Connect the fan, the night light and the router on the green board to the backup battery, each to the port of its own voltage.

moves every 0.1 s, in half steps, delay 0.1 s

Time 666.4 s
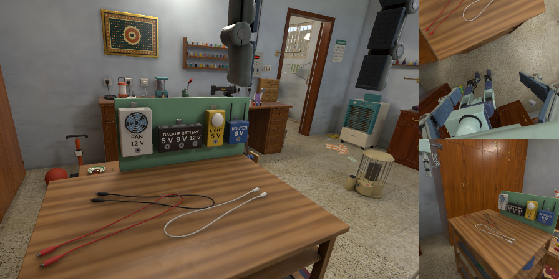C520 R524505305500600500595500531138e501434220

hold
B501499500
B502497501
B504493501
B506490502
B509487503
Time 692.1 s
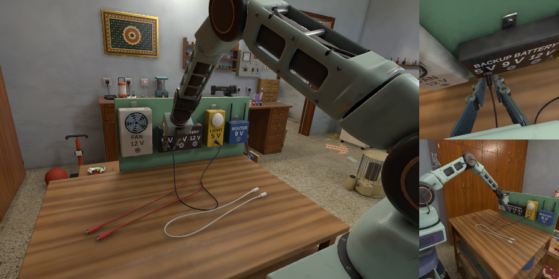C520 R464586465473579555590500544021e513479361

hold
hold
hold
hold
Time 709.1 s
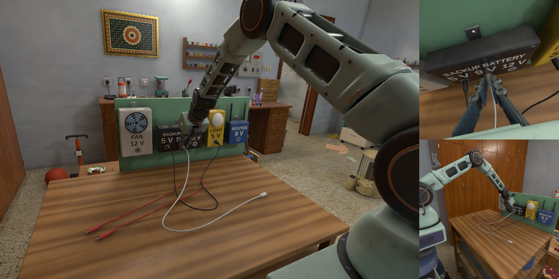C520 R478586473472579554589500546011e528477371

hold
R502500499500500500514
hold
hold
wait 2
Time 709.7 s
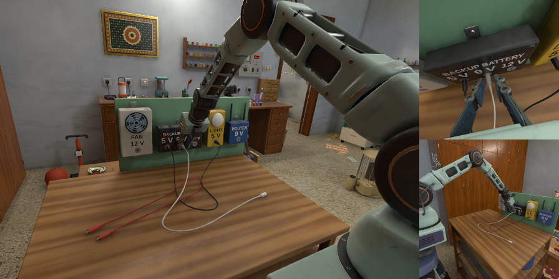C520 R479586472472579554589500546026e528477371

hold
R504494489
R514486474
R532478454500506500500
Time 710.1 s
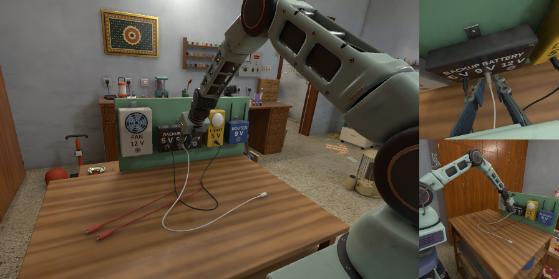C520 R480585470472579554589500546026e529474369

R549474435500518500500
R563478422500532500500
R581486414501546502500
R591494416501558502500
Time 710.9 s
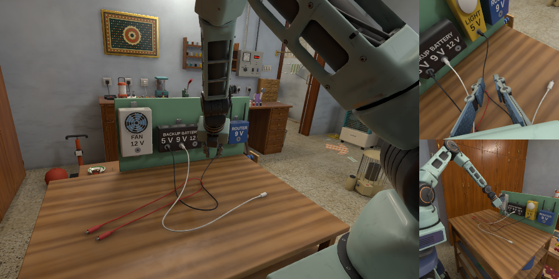C520 R515582437514578561598500478026e501467330

R599528437505570497500
R600536445505570496500
R595544454505564496500
R585550465503554497500
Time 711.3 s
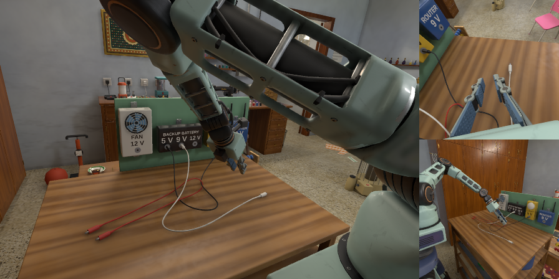C520 R536589425543575550575501434026e483491318

R570552479501540497500
R550550490501528497500
R530542499499514498500
R519528502
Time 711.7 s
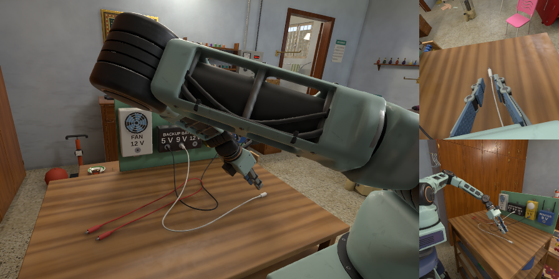C520 R547600422554574539558500419026e480505323

R508514503
hold
hold
hold
R509508509
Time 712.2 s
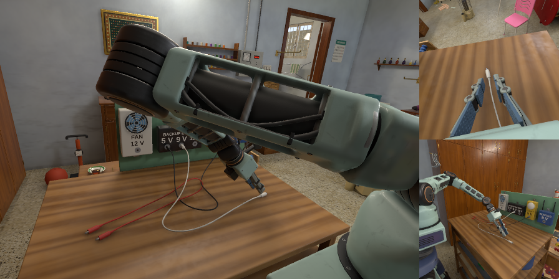C520 R548602422554574539558500419026e480506325

R517520517
R520530519500498500500
R517530517
R514526516
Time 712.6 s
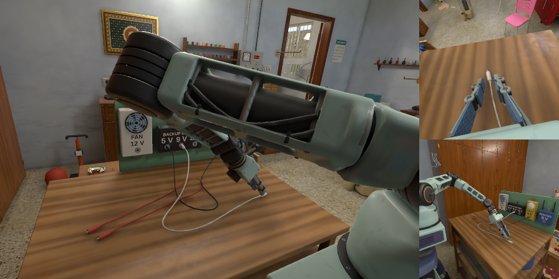C520 R552607425554574539559500419026e481508331

R512524512
R510518508
R507512506
hold
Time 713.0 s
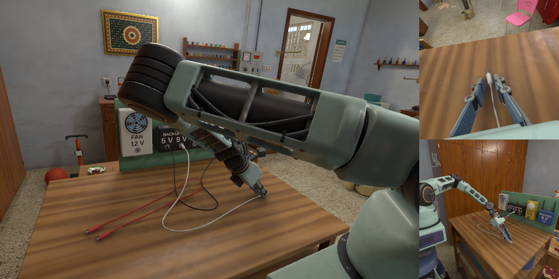C520 R554611428554574539559500419026e483510335

hold
hold
R500500500500500500474
hold
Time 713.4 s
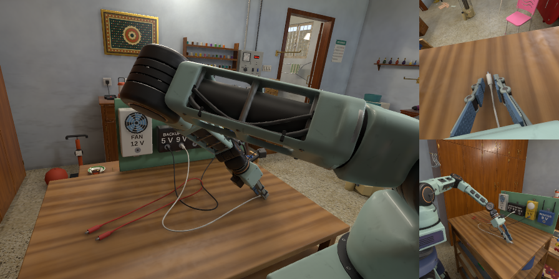C520 R555612428554574539559500419025e483510336

hold
hold
hold
hold
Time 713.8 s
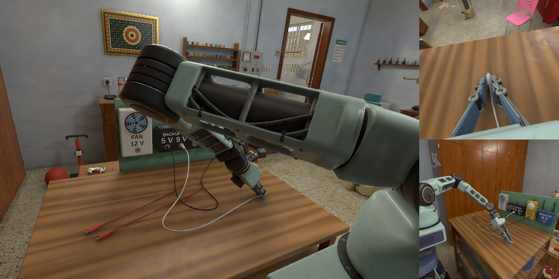C520 R555612428554574539559500419012e483510336

hold
hold
R501480502
R501456506e499480489
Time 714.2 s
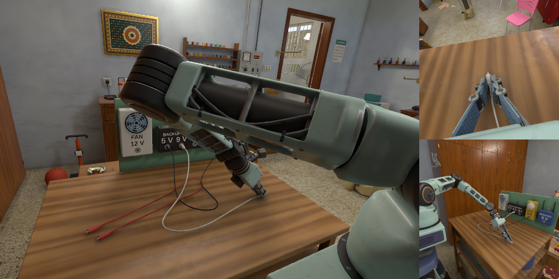C520 R555610428554574540559500419011e483509335

R502432519
R503420534498498501500
R503422554490488511500
R505430573480474523500
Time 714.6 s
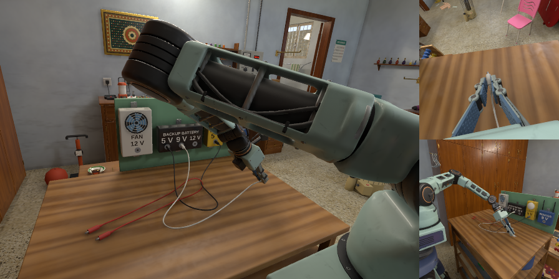C520 R555594435550577539562499422011e487496339

R506448579471460529500
R501462579470450530500
R496474581472444524500
R495482584474438516500e617478582
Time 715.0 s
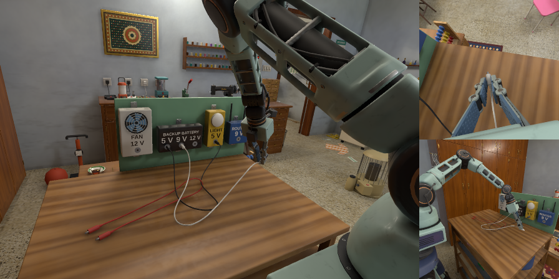C520 R555585453520593532586499448011e518473360

R493492585485434507500e592506570
R492500587497432503500e581514560
R489510586512432501500
R484516585525436502500
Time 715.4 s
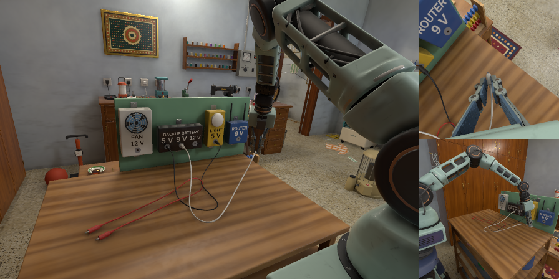C520 R554584472501595533600500496011e536475374

R480516580535442504500
R477516574536450507500
R478514563535460510500
R478510552531468510500
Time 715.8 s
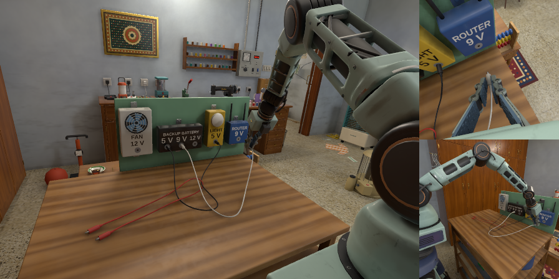C520 R550587488482583553594500533011e558477380

R481506540522478510500
R482506528515486508500
R487506515510492507500
R493504503503498503500
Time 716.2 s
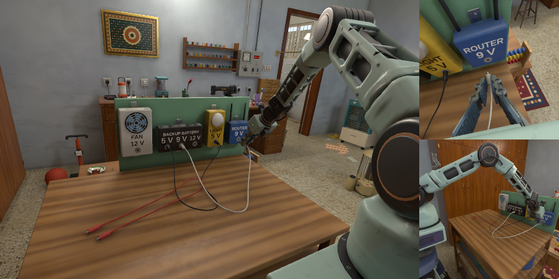C520 R548588495471574560590499544011e572482383

hold
hold
hold
hold
hold
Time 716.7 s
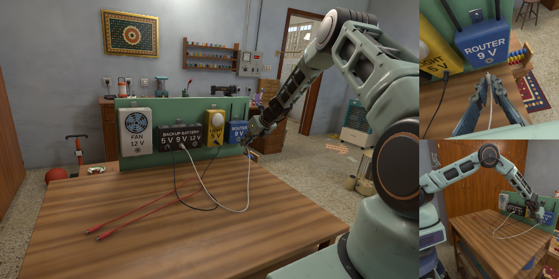C520 R547588495471574560590500544011e573482383

R499502498
hold
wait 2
R501498513500498500500
R502494523
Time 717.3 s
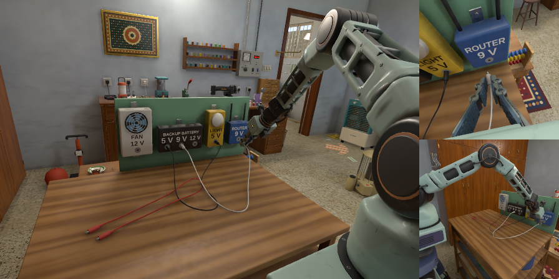C520 R547588495470574560590500544011e572482383

R504492527500498500500
R503492525503496501500
R499494522
R497498517
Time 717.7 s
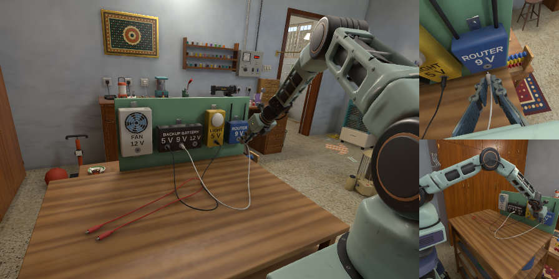C520 R548586501469574560589500546011e570486385

R492500512
R492500512
R492498515
R492498517
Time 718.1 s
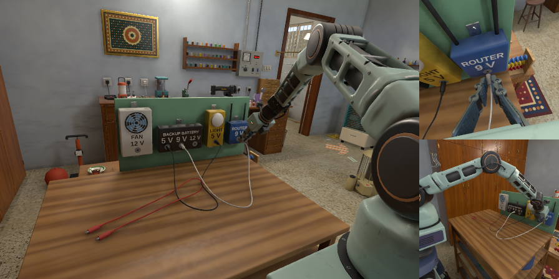C520 R546586504469574560589500546011e568489387

R491496519
R490496520
R489494523
R488494526
